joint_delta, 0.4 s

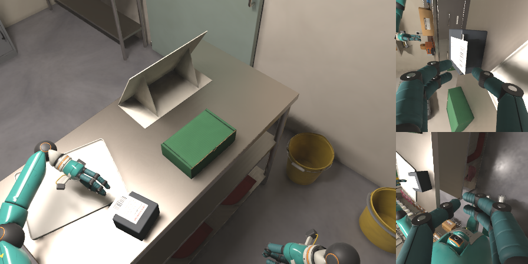R joints 148 95 -100 99 139 -76 132, 495 -227 205, 8 57 -82, -12 -81 -58, 3, tips 0 -11 145, 12 10 146, -12 9 146. L joints 80 78 -37 53 147 -105 -90, 544 356 104, -10 -91 -40, 4 40 -92, 32, tips 0 25 145, 12 -24 146, -12 -24 147. Torso joints 361. Base. Camera 139 -153 1158, 57 22 -79, 36 -93 0

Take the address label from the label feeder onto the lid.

R500500500500500500500499t500499500i500500500m500501500 L408501535601550584496501t500500500i500500500m500500501 B500500500
